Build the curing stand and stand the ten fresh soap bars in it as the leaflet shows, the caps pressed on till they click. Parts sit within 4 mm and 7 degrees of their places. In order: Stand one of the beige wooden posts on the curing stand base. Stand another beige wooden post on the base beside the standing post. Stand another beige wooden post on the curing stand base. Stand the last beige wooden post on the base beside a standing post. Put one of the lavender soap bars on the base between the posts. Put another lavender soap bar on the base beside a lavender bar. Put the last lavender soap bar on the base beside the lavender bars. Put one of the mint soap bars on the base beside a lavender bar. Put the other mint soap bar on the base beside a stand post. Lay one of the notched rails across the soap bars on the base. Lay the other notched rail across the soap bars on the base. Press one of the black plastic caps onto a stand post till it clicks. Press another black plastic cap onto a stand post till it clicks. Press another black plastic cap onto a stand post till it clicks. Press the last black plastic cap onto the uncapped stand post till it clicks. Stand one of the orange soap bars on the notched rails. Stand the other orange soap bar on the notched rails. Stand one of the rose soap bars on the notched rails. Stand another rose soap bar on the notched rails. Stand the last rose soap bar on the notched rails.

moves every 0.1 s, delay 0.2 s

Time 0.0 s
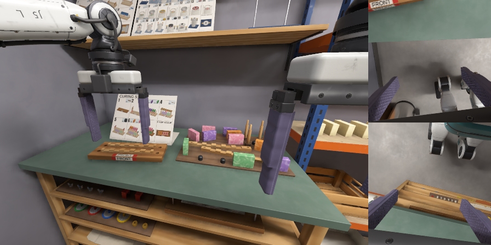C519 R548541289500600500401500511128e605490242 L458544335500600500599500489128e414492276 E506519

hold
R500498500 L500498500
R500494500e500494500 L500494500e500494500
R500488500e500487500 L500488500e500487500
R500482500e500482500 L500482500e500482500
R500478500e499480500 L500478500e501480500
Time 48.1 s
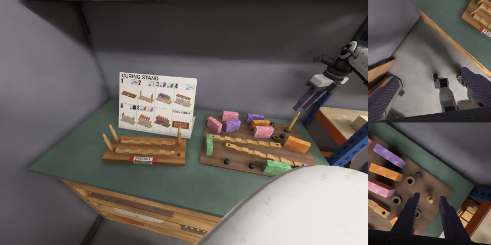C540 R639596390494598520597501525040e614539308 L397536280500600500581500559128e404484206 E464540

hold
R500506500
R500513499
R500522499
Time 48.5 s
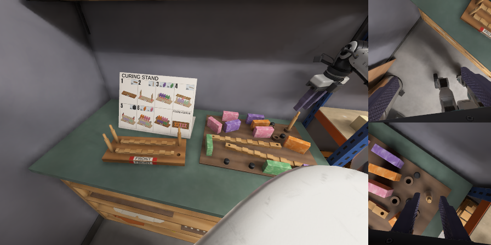C540 R640596390495598520597500525040e615539307 L397536280500600500581500559128e404484206 E464540

R500528500
R500530500
R500529500
R500521500
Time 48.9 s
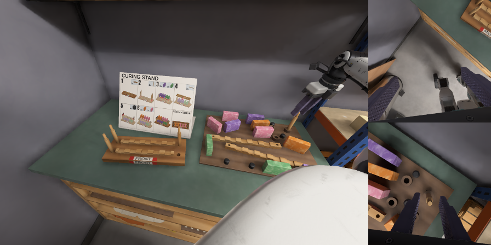C540 R640605390495598520597500524040e615539306 L397536280500600500581500559128e404484206 E464540

R500511500
R500504500
R500501500
hold
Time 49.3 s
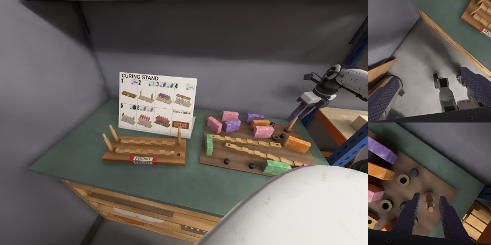C540 R640615390495598520597500525040e615540307 L397536280500600500581500559128e404484206 E464540

hold
hold
R500500500500500500460
hold
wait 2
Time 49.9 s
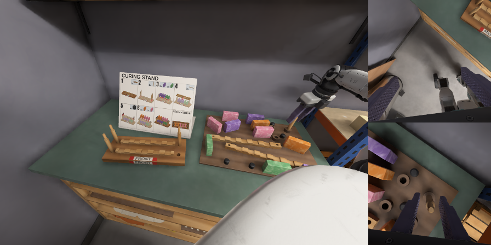C540 R640615390495598520597500525040e615540307 L397536280500600500581500559128e404484206 E464540

hold
hold
R500498500
R500487500
R499475500
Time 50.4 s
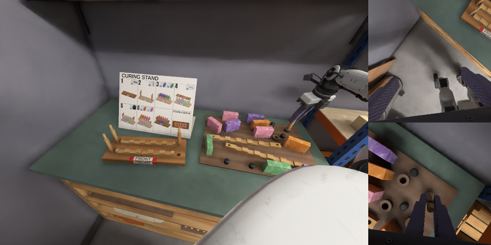C540 R640615390495598520597500525015e615540307 L397536280500600500581500559128e404484206 E464540

R491464497
R480459494
R468466490e512500481 Le500500499
R456477487
